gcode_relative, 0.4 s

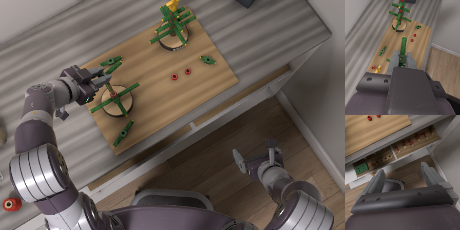R 332 -228 971, 56 21 -80, 35 -94 0, 94. L 496 221 1090, 54 -50 -67, -67 -74 1, 21. Base. Camera 148 8 2163, 22 1 -97, 7 -100 1

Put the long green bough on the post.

T2 G91 G1 X-6.4 Y-7.6 Z-14.9 A-0.4 B-0.3 C-10.8 S0.0
